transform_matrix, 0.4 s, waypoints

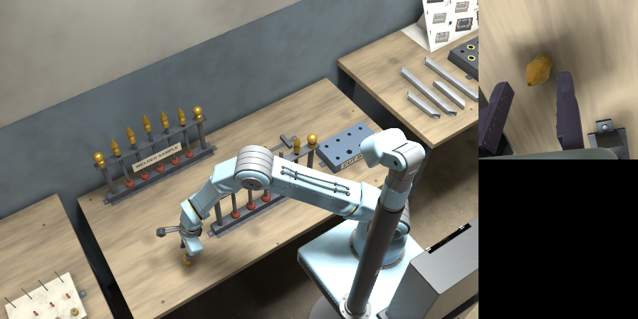R 434 495 82, 3 34 -94, 100 -8 0, 43. Base. Camera -380 672 1562, 55 -28 -79, -52 -85 -6
matrix: 0.073 0.997 0.029 0.434 0.936 -0.078 0.343 0.495 0.344 0.002 -0.939 0.082; gripper: 0.043
base: 0.000 0.000 0.000

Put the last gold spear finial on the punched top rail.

matrix: 0.070 0.997 0.030 0.422 0.936 -0.076 0.343 0.502 0.344 0.004 -0.939 0.026
